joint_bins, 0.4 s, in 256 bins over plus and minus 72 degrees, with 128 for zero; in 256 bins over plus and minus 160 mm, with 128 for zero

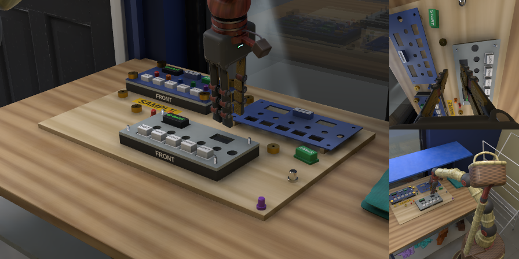R joints -25 23 26 70 6 51 -79, 671 320 97, 11 15 -98, -98 -17 -14, 33. Torso joints 51. Base. Camera -6 -603 589, 49 76 -42, 83 -55 -3

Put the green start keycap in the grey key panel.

151 129 132 127 164 129 89 64 128 128 128 128
